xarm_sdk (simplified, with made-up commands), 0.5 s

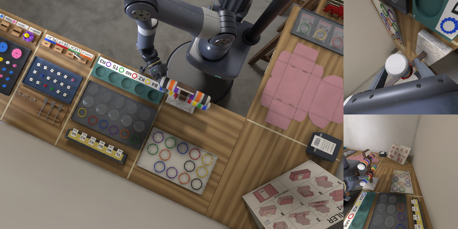R 343 -119 132, 58 77 -28, -44 0 -90, 76. Base. Camera 512 -11 1108, -6 -4 -100, -41 91 -1
arm.set_servo_cartesian([343.1, -118.5, 132.4, -107.5, 19.6, -43.0])
arm.set_gripper_position(584)
base.move(0.0, 0.0, 0.0)

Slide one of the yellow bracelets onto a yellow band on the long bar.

arm.set_servo_cartesian([362.5, -183.5, 132.6, -108.3, 14.5, -39.8])
